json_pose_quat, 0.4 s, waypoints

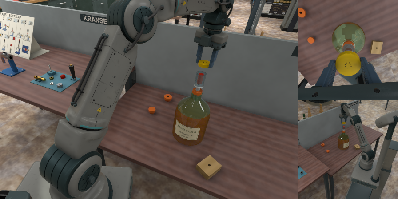R 500 -388 427, 0 1 -100, -67 -75 -1, 48. Camera -188 -193 741, 80 3 -60, 6 -100 3
{"arm": {"position": [0.500, -0.388, 0.427], "rotation": [0.005, -0.934, 0.356, 0.003], "gripper": 0.048}}

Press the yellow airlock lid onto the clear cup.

{"arm": {"position": [0.495, -0.383, 0.402], "rotation": [0.004, -0.934, 0.357, 0.003], "gripper": 0.038}}
